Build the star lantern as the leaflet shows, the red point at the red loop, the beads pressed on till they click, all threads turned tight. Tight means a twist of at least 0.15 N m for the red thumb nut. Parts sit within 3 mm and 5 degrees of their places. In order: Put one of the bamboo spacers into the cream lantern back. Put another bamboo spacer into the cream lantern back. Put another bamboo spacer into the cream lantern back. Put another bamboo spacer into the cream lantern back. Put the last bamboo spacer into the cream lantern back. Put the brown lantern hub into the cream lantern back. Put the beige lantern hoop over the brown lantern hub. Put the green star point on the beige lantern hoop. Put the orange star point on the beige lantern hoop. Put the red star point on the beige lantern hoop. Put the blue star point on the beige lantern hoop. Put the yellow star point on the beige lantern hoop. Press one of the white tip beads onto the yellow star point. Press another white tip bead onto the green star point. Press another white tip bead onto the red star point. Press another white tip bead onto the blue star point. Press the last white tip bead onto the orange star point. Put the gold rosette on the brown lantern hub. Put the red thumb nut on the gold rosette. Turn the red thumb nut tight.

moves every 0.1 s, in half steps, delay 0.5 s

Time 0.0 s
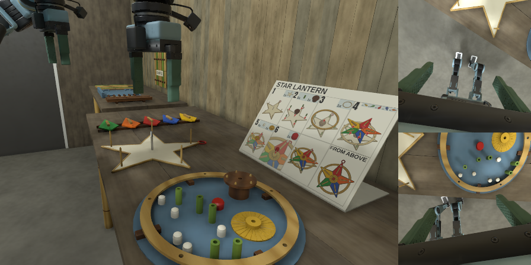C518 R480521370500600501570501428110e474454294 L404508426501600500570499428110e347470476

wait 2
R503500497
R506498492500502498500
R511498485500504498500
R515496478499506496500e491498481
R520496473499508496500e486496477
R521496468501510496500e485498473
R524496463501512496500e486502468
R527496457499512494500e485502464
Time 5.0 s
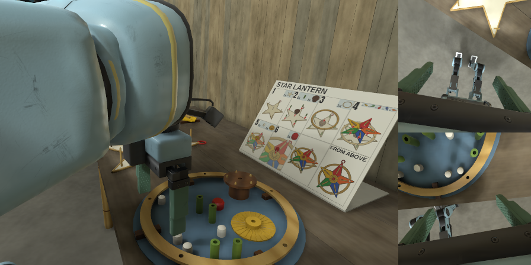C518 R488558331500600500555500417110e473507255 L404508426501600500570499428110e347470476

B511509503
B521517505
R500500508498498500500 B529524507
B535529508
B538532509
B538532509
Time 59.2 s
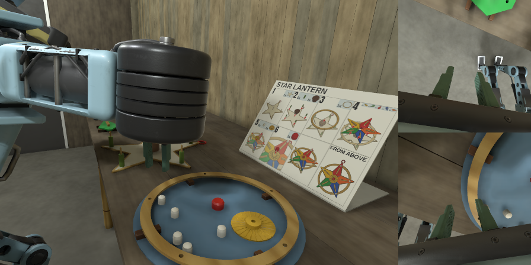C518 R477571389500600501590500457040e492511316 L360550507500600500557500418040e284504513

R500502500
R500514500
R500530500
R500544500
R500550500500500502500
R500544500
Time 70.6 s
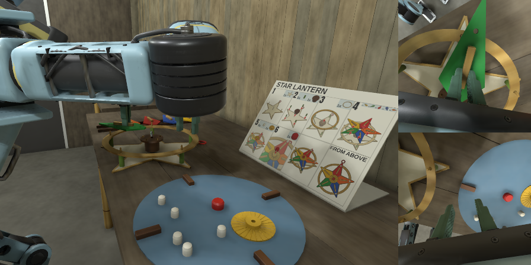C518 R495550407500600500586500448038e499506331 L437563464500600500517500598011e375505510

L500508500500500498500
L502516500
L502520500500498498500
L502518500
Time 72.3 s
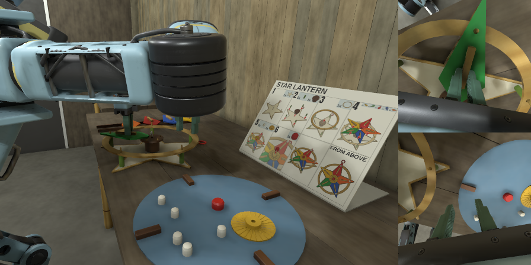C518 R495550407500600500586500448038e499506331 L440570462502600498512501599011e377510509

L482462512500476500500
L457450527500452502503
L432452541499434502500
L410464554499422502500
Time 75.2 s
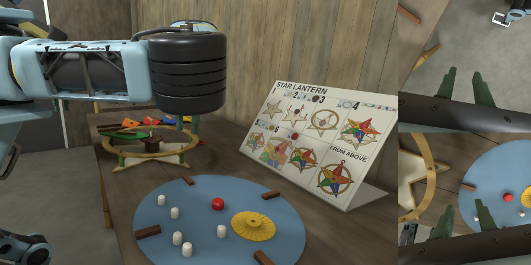C518 R495550407500600500586500448038e499506331 L350563515500600500437500422031e274508506

B536522430
B535521430
B533519435
B529517445
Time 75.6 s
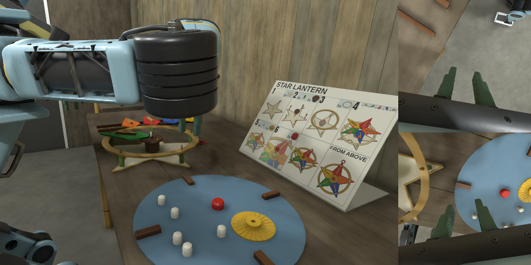C518 R497550402500600500581500441038e495506326 L362562522500600500431500428031e285508520

B522514458
B513509473
B505503488
hold
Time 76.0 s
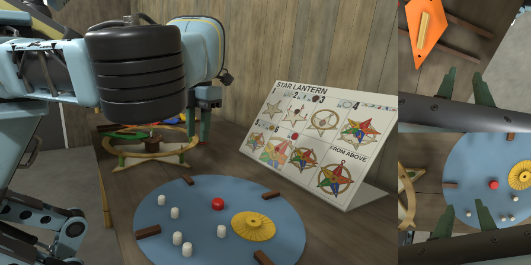C518 R503550392500600500567500426038e484506317 L394563537500600499418500443031e319508550

hold
hold
hold
hold
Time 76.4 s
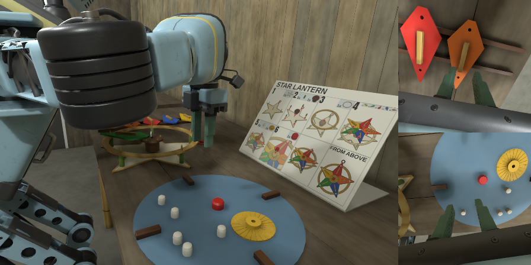C518 R505550384500600500557500418038e477506313 L417563542500600499411499455031e344508565

hold
L500510502
L501522504
L503532505
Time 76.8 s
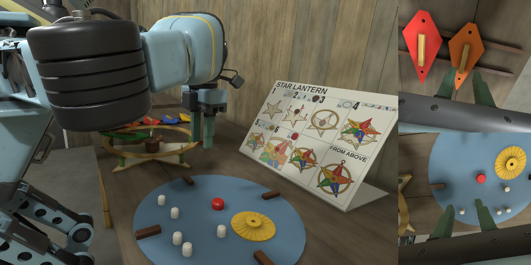C518 R505550383500600500557500418038e477506312 L417563541500600500411500455031e344508565

L505534505
L503522503
hold
hold
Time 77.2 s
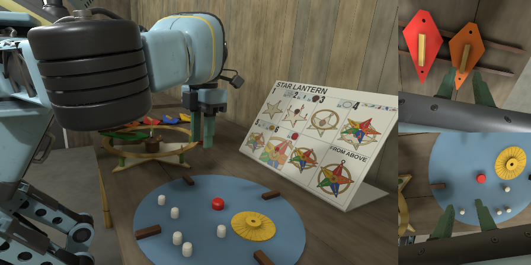C518 R505550383500600500557500418038e477506312 L418563542500600500411500455031e344508565

hold
L500512500
L500526500
L500538500
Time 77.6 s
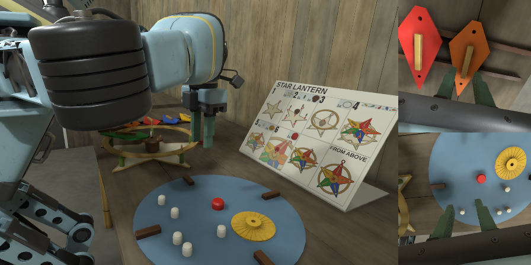C518 R505550383500600500557500418038e477506312 L418569543500600499411500455031e345509565

L498544500500498502500
L500538500
L500528498500500500469
L500516498
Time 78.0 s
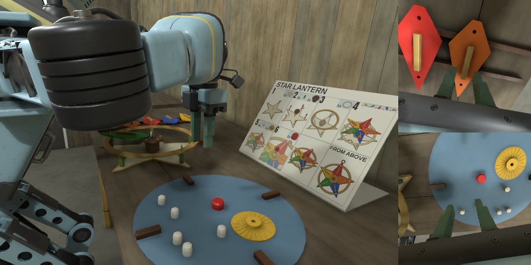C518 R505550383500600500557500418038e477506312 L418571543500600500411500455031e345509565

L500506500
hold
hold
hold
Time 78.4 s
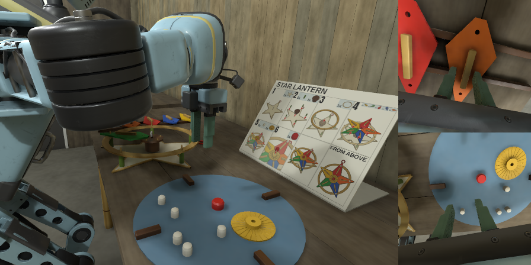C518 R505550383500600500557500418038e477506312 L418579543499600500411499454031e346510566

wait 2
L500488500500502500500
L505472495500508500500
L516458473500528500500
L531452449500548500500
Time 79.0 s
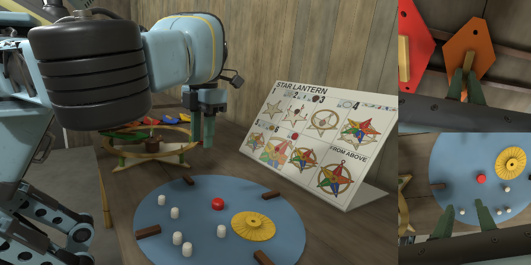C518 R505550383500600500557500418038e477506312 L418581543499600500411499454011e347511566

L548454425500566500500
L560456408500578500500e613492510
L564462398500582500500e632488501
L566468396498582499500e634486491
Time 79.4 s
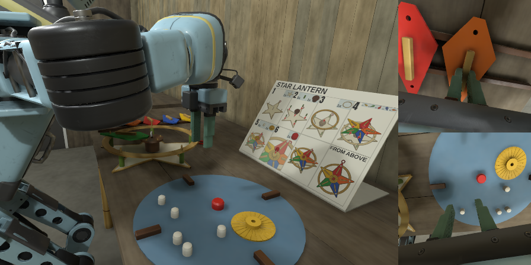C518 R505550383500600500557500418038e477506312 L419577542499600500409499459011e347510566

L565476394498584499500e637490478
L567478394500584498500e641490462
L567482392500582500500e638492451
L567484392498582500500e628492441
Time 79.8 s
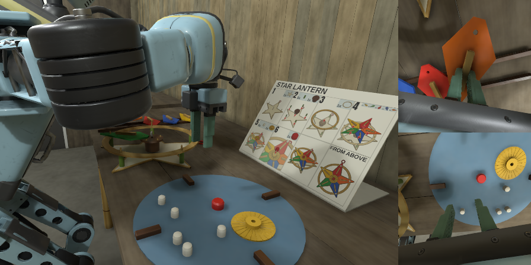C518 R505550383500600500557500418038e477506312 L430567525500600501400500509011e363510568

L567488394498582499500e619492429
L567490394500582498500
L567494392500582498500
L569496391500582498500
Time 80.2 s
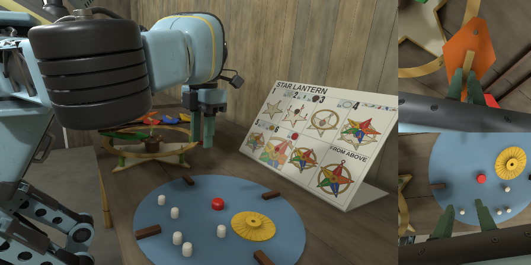C518 R505550383500600500557500418038e477506312 L444562502500600501425500566011e393507564

L569502393500584498500
L567504394500582498500
L564510398500578498500e557500402
L560512408500572498500
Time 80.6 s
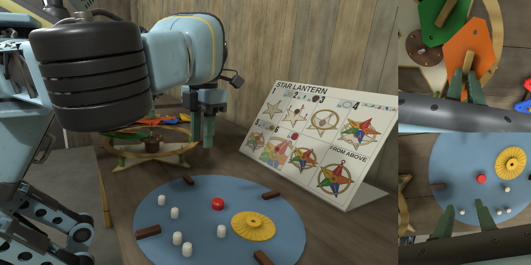C518 R505550383500600500557500418038e477506313 L459559479500600501477499597011e420505549

L545512432500554498500
L527510459500534498500
L514506482500516498500
hold
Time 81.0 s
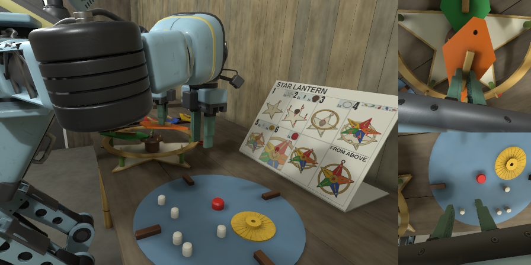C518 R505550383500600500557500418038e477506313 L473559455501600501537499593011e438506527

L500502502
hold
hold
hold
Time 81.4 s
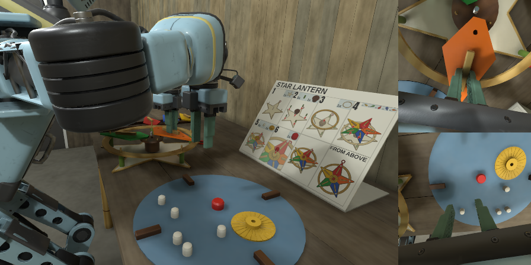C518 R505550383500600500557500418038e477506312 L481562442502600501567498574011e446507511

L498506499499500502500
L495512495
L492516494498502500500
L492516494498502500500
L495516497
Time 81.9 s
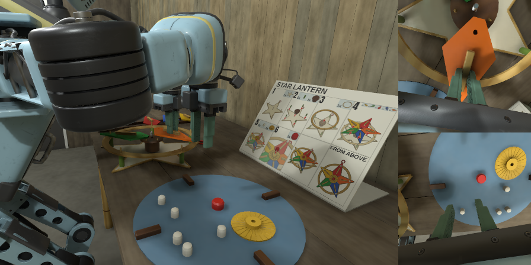C518 R505550383500600500557500418038e477506312 L482562442502600501568498574011e446507511

L500516500
L500518500
L500518500
L500516500
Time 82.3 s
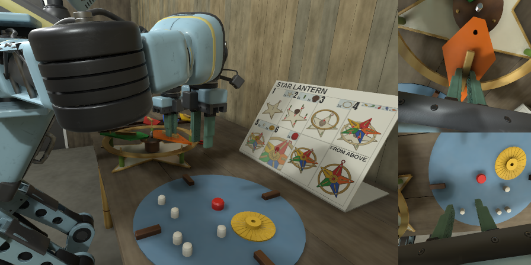C518 R505550383500600500557500418038e477506312 L480564441501600499568500573011e446508511

L500514500
hold
hold
hold
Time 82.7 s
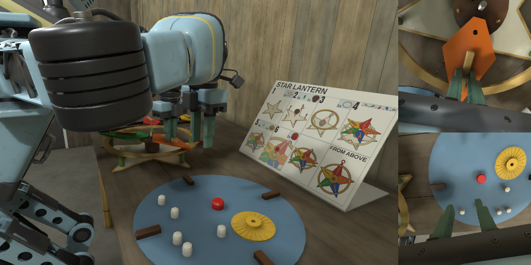C518 R505550383500600500557500418038e477506312 L480568441501600499568500573011e446511511

L500502500500500500517
hold
L500500500
hold
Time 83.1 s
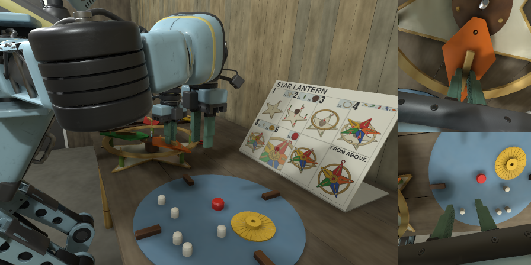C518 R505550383500600500557500418038e477506312 L480570441501600499568500573011e446512510

L500492502500498500500
L501478504500494500500
L494464520500478500500
L483454549500456500503
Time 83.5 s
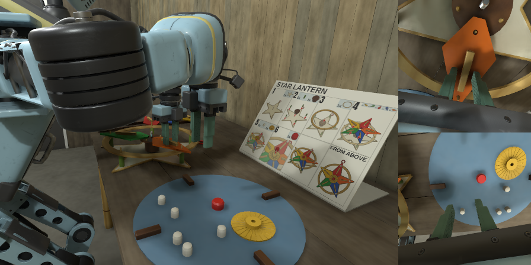C518 R505550383500600500557500418038e477506312 L480571441501600499568500573028e446512510

L472460583500436500500
L465474605500424502500
L460488616500420502500
L458498619500418502500
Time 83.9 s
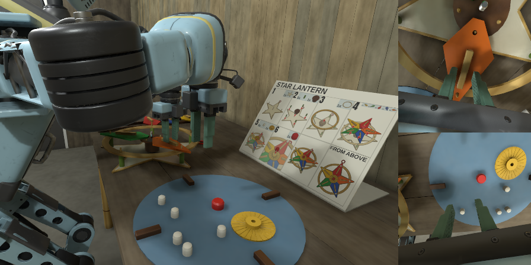C518 R505550383500600500557500418038e477506312 L480567442501600499566500575028e446511511

L458504619500418502500e420498597
L459510621500418502500e413498591
L461514620500418502500e408502581
L458516619500418502500
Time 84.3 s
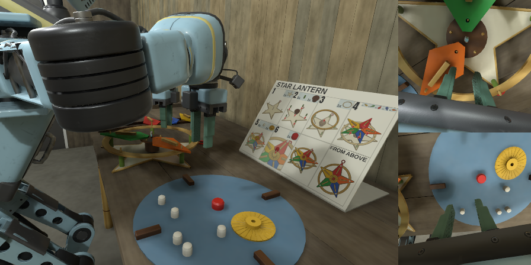C518 R505550383500600500557500418038e477506312 L474560460501600499522501597031e439507526

L460516618500418502500
L460516618500418502500
L460516618502418501500
L460516616502418501500e400500536
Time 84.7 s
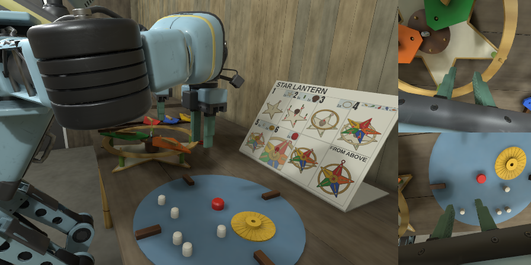C518 R505550383500600500557500418038e476506312 L465561486501600499462501593031e422507547

L460516616500418502500e404500527
L460516618500418502500e406502520
L460514616502420501500e413500515
L462510610502424501500
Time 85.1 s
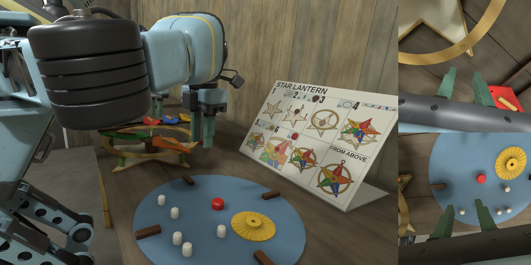C518 R505550383500600500557500418038e476506312 L456565512501600499416501554031e400509561

L470506589502438500500
L480502562502458500500
L489502533500478502500
L497500513500492502500
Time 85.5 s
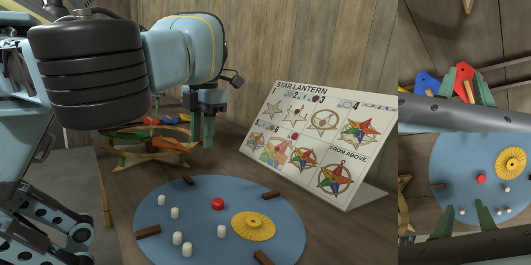C518 R505550383500600500557500418038e476506312 L447568537500600499400500495031e379509567

hold
hold
L500512500
L500526500
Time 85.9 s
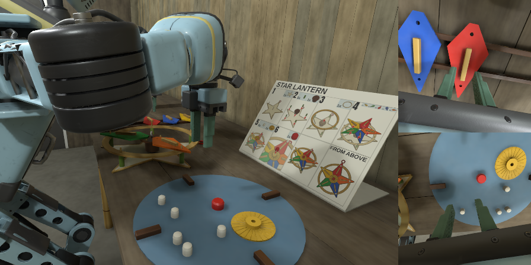C518 R505550383500600500557500418038e477507312 L441569554500600500410500456031e366510568

L500538500
L502542500
L500538500
L500530498500500500469
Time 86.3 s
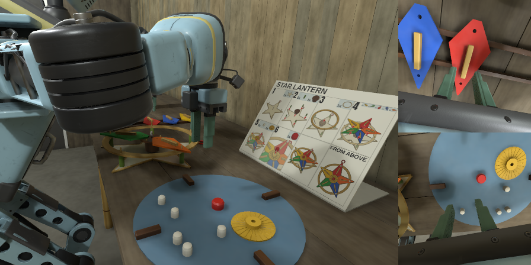C518 R505550383500600500557500418038e477507312 L441570555500600500411500454031e366510568

L500516498
hold
hold
hold
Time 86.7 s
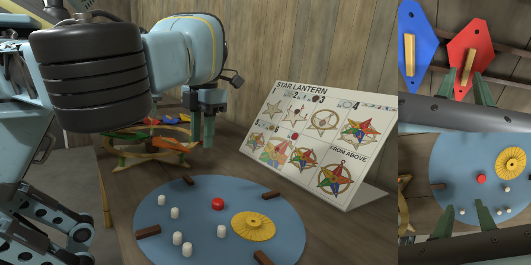C518 R505550383500600500557500418038e477507312 L441578555499600500411499454031e366512568

hold
hold
hold
L502484500500504500500
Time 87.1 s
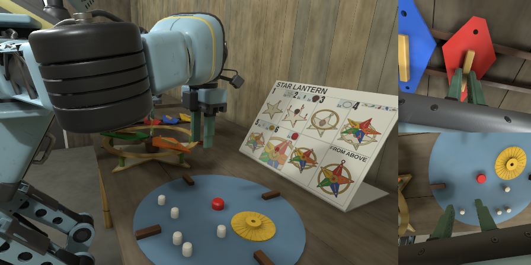C518 R505550383500600500557500418038e477507313 L441581555499600500411499454011e367513568

L504466493500510500500
L515448470500524500500
L530440444500538500500e537478499
L544446418500550500500
L552460399500556500500
L556474388500558498500
L557482388500556498500
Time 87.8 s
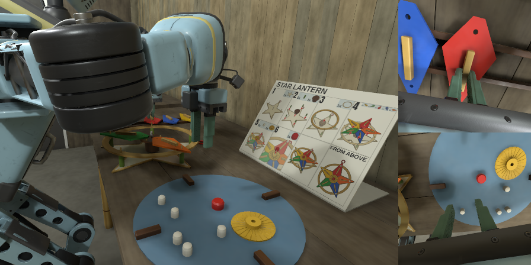C518 R505550383500600500557500418038e477507313 L442577554500600500410500457011e367512568

L557490388498556499500e601496468
L557496386498558500500e605494458
L557500386500558500500e607496448
L557502388500556498500e601502441
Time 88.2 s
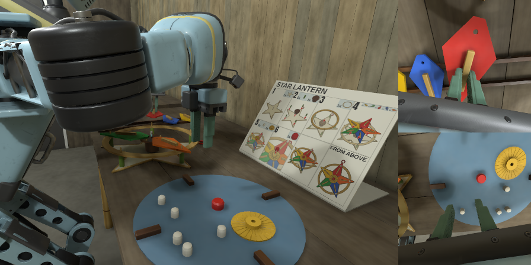C518 R505550383500600500557500418038e477506312 L450566538500600500400500490011e379509567

L557500388499556496500e593500435
L556504388500556498500
L556502390500554498500
L552504397500552498500
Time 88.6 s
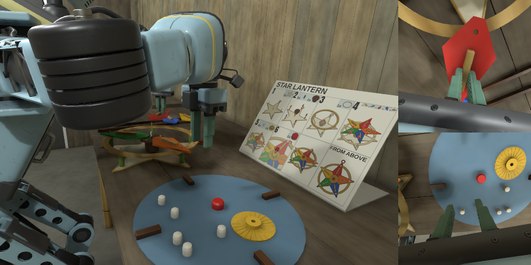C518 R505550383500600500557500418038e477506312 L463563513500600500406500533011e402508560

L539502423500540498500
L525502451500524498500
L511500479500510498500
L502500493500504500500
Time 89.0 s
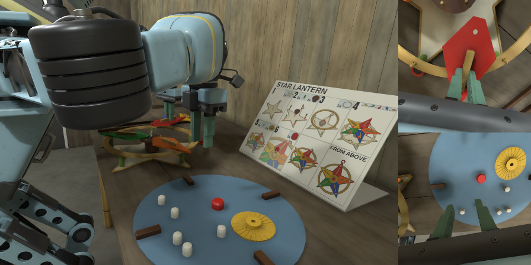C518 R505550383500600500557500418038e477506312 L475564489501600500428501569011e423508546

hold
hold
L501502504
L500506508
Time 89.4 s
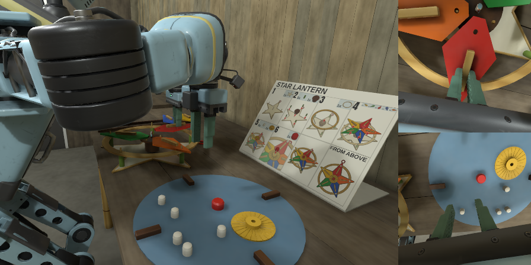C518 R505550383500600500557500418038e477506312 L484564472502600500451501587011e435509532

L499512506
L500516502
L500516500
L500516500
L500516500
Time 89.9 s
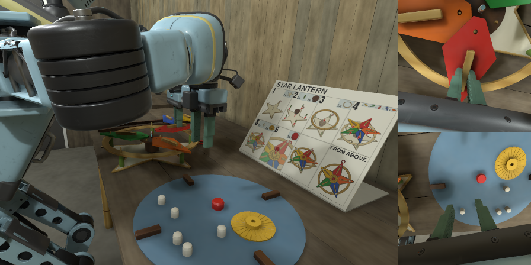C518 R505550383500600500557500418038e477506312 L484565471502600500453501588011e436509531

L500516500
L500510500
hold
hold
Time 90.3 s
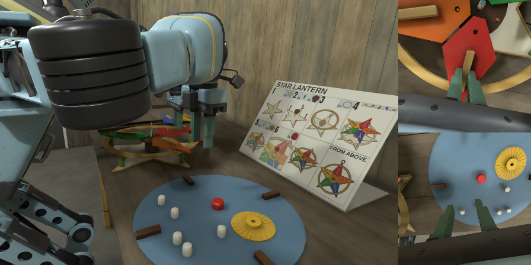C518 R505550383500600500557500418038e477506312 L484568472502600500453501588011e435511532

L500500500500500500517
hold
hold
hold
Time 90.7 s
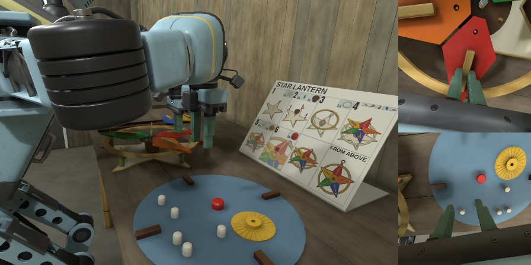C518 R505550383500600500557500418038e477506312 L484571472501600500453501588011e435512532

L500492500
L500476500
L499468513500506500500
L494470536500520500503
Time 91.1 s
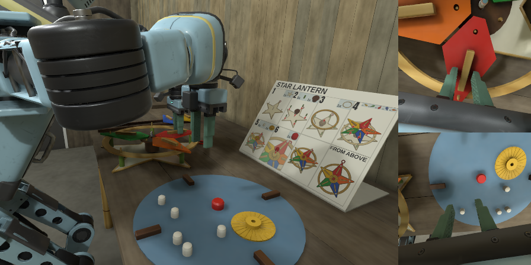C518 R505550383500600500557500418038e477506312 L484571472501600500453501588028e435512532

L488478571500536500500
L479488602500550500500e442486569
L475498621500560502500
L474504625500562502500
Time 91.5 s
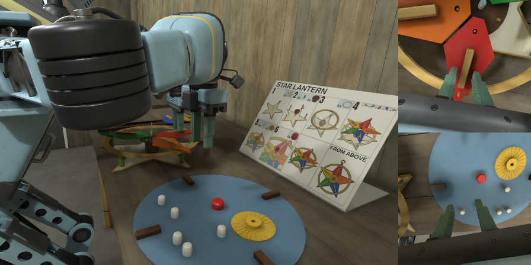C518 R505550383500600500557500418038e477506312 L484567472502600500453501588028e435511532

L476508625500562502500
L476512625500564502500
L475514627500564500500
L475514627500564500500e429500540
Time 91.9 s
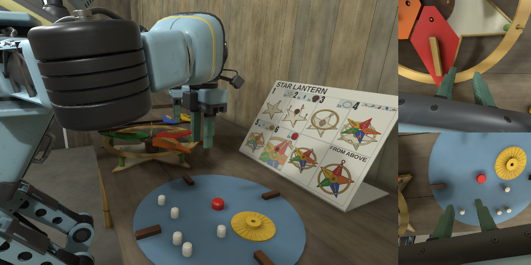C518 R505550383500600500557500418038e477506312 L481564489502600500481500598031e428508541

L474512625500564502500e438496531
L476512625500564502500
L476512623500562500500
L477508621500560500500
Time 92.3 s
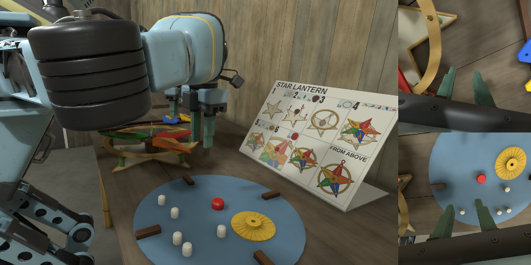C518 R505550383500600500557500418038e477506312 L476565516501600500528500596031e411509555

L479506602500550500500
L486504571500536500500
L493502539502522500500
L497500515
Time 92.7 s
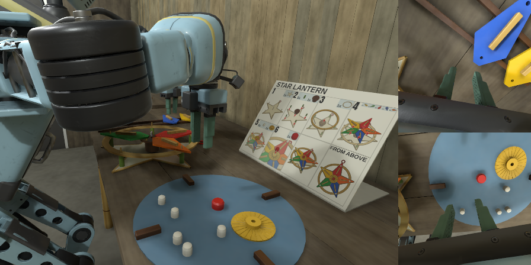C518 R505550383500600500557500418038e477506312 L470568543500600500568500573031e397509562

hold
hold
L501512496
L501526494
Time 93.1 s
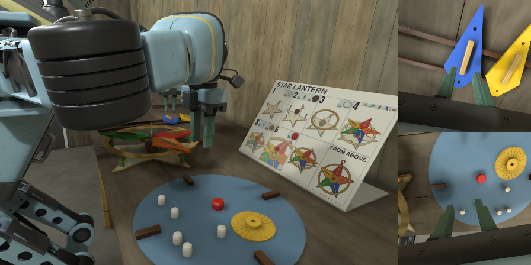C518 R505550383500600500557500418038e477506312 L466569562500600499588500548031e389510565

L499538494498500499500
L499542496
L498540499
L500530498500502500469
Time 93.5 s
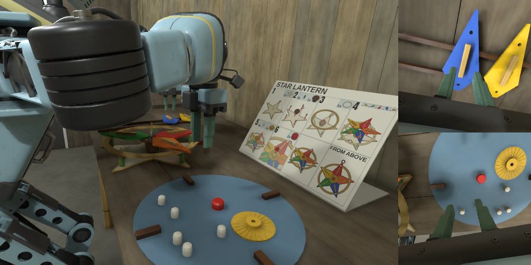C518 R505550383500600500557500418038e477506312 L466569563500600500589500546031e389510565

L500518498e502498500
L500506500
hold
hold
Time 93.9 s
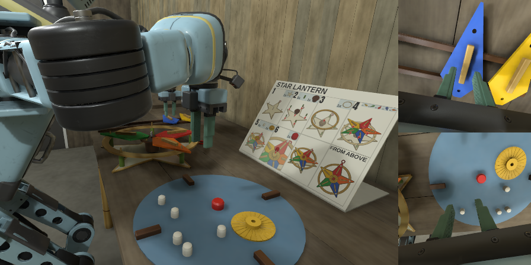C518 R505550383500600500557500418038e477506312 L466578562501600499589500546031e389513565

hold
L500480500
L500458500
L502424500
